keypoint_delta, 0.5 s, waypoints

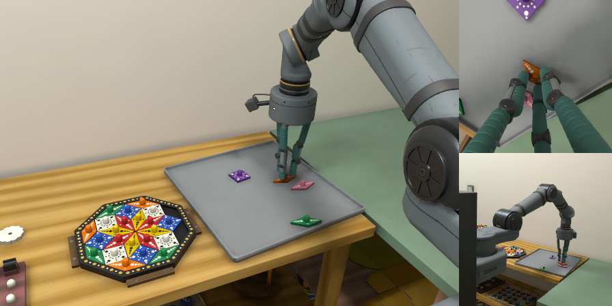R 146 502 811, 0 100 0, -53 0 85, 22. Base. Camera 535, 1 49 87, 100 -3 0

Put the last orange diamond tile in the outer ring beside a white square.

R500505500493500513507500489 B500500500
